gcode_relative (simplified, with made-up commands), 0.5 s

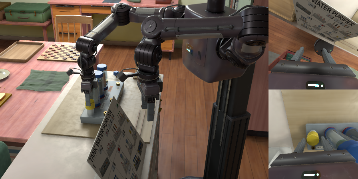R 550 -241 125, 1 0 -100, -45 -89 0, 55. L 468 254 338, 0 0 -100, -17 -99 0, 66. Base. Camera 844 1073 922, -33 -81 -49, -93 37 0

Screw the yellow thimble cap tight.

T1 G91 G1 X0.0 Y0.4 Z-0.5 A0.1 B0.1 C56.8 S54.6
T2 G91 G1 X0.4 Y0.0 Z-0.2
